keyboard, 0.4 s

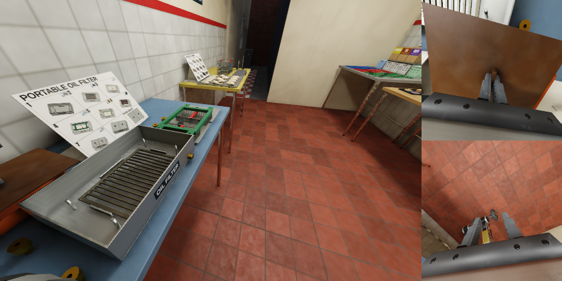R 464 259 112, -1 100 0, 81 1 -59, 46. L -527 277 215, 0 100 -1, -32 -1 -95, 6. Base. Head 19 36. Camera 404, 0 58 81, 100 0 0

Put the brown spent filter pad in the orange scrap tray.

L> a87 f5 s12 x6
